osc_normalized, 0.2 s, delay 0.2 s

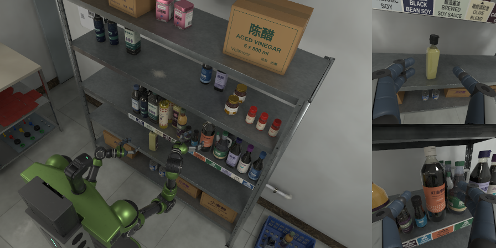R 666 -254 1130, 96 -28 0, -28 -96 0, 91, tips 0 -55 145, 12 54 147, -12 53 147. L 592 170 820, 97 -14 -18, -15 -99 0, 75, tips 0 47 146, 12 -46 147, -12 -45 147. Base. Camera -318 -715 2442, 59 32 -74, 55 -83 8

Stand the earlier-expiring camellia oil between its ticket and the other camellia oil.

[0.000, 0.000, 0.000, 0.000, 0.000, 0.000, -0.45, 0.000, 0.000, 0.000, 0.000, 0.000, 0.000, 0.000, 0.000, 0.000, 0.133, -0.086, -0.221, 0.004, 0.040, 0.162, -0.24, 0.000, 0.000, 0.000, 0.000, 0.000, 0.000, 0.000, 0.000, 0.000, 0.000, 0.000, 0.000]
